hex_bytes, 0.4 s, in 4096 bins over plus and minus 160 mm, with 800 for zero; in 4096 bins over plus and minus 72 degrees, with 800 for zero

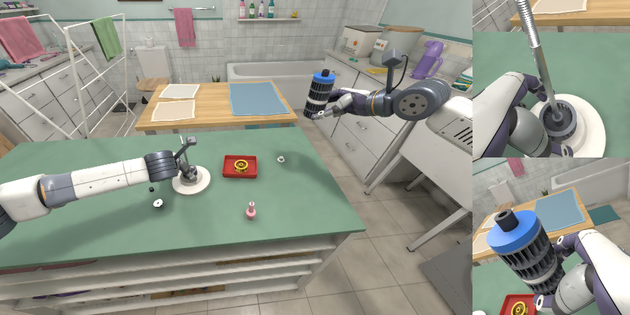R 236 260 491, -79 57 20, 24 0 97, 49, tips 15 13 125, 24 76 125, 6 77 125, -10 43 56, -22 42 51. L -183 494 467, 33 90 29, 65 0 -76, 78, tips 15 0 125, 24 -94 126, 6 -93 125, -10 -41 65, -22 -40 58. Base. Camera 1387, 0 68 74, 100 0 0

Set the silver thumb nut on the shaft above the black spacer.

8437D9869800800800A5780080080080080080080080080080080080080080080069D7FC6E98008008002EF8008008008008008008008008008007FF81980880D813800800800
